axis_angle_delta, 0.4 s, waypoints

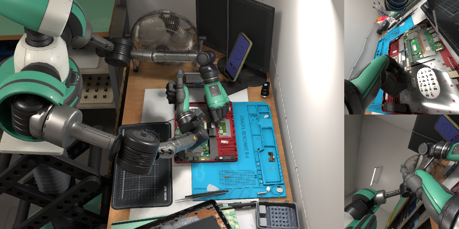R 370 76 221, -83 42 35, 49 86 13, 0, tips 54 100 77, 22 46 56, 5 44 53, -13 42 46, -29 40 44. L 547 111 10, 1 -1 -100, -26 97 -2, 1, tips 18 -35 107, 18 -59 108, 6 -43 74, -10 -40 66, -22 -39 60. Base. Camera 439 -1183 1246, -2 73 -68, 100 -3 -6

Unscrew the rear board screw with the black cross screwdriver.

right position: 2.2 2.5 0.1; rotation: 0.01 0.00 -1.00 37.9; thumb: 0.1 0.0 0.0; index: 0.0 0.1 -0.1; middle: 0.0 0.2 0.0; ring: 0.0 0.1 0.1; little: 0.0 0.0 0.2
left position: -0.1 0.1 -0.6; rotation: 0.85 0.53 0.03 0.8; gripper: 0.1; thumb: 0.0 0.0 -0.1; index: -0.1 -0.2 0.1; middle: 0.0 0.0 0.0; ring: 0.0 0.0 0.0; little: 0.0 0.0 0.0
base: 0.0 0.0 0.0
